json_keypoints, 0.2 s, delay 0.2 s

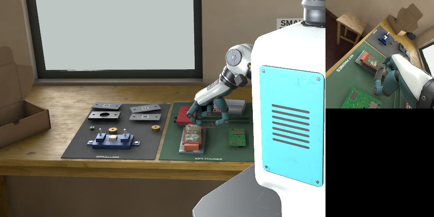R 519 -355 836, 0 0 -100, 79 61 0, 23, tips 16 20 107, 17 72 108, 6 45 64, -10 42 58, -22 41 52. Base. Camera -292 617 1429, 66 -64 -39, -71 -70 -5
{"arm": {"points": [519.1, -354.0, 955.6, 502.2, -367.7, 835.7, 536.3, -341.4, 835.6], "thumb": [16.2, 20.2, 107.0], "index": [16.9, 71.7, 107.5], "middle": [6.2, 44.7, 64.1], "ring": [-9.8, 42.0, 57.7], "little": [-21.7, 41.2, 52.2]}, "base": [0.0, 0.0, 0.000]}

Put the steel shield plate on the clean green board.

{"arm": {"points": [463.1, -407.7, 941.6, 452.5, -415.9, 821.5, 474.9, -398.4, 821.7], "thumb": [16.1, 23.8, 105.8], "index": [17.7, 66.7, 106.1], "middle": [6.2, 44.7, 64.0], "ring": [-10.5, 41.8, 57.7], "little": [-21.3, 40.7, 52.9]}, "base": [-0.3, -0.1, 0.000]}
